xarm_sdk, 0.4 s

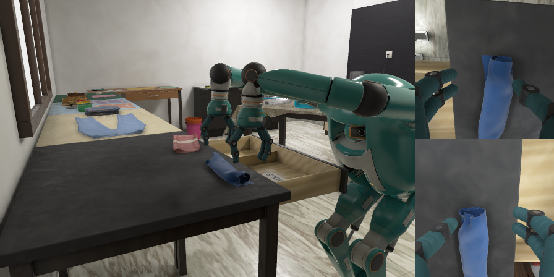R 654 -113 918, 5 -1 -100, -100 0 -5, 72, tips 0 -45 146, 12 44 147, -12 44 147. L 655 109 918, 5 0 -100, 100 1 5, 71, tips 0 45 145, 12 -43 146, -12 -43 146. Base. Camera 1110 867 1188, -38 -89 -24, -92 40 -2
right.set_servo_cartesian([653.7, -112.7, 918.1, -177.1, -0.6, -90.0])
right.set_gripper_position(483)
right.move_thumb(0.0, -44.9, 145.7)
right.move_index(11.5, 43.8, 146.9)
right.move_middle(-11.5, 44.1, 147.0)
left.set_servo_cartesian([655.1, 109.2, 918.0, 177.4, 0.2, 90.6])
left.set_gripper_position(480)
left.move_thumb(0.0, 44.9, 145.3)
left.move_index(11.5, -43.4, 146.4)
left.move_middle(-11.5, -43.4, 146.3)
base.move(0.0, 0.0, 0.0)

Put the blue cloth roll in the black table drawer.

right.set_servo_cartesian([652.6, -112.8, 918.4, -177.1, -0.5, -90.0])
right.set_gripper_position(487)
right.move_thumb(0.0, -44.9, 145.6)
right.move_index(11.5, 44.2, 146.9)
right.move_middle(-11.5, 44.4, 147.0)
left.set_servo_cartesian([654.2, 108.9, 918.6, 177.3, 0.2, 90.6])
left.set_gripper_position(483)
left.move_thumb(0.0, 45.5, 145.3)
left.move_index(11.5, -43.8, 146.4)
left.move_middle(-11.5, -43.5, 146.3)
base.move(38.0, 7.7, 0.0)
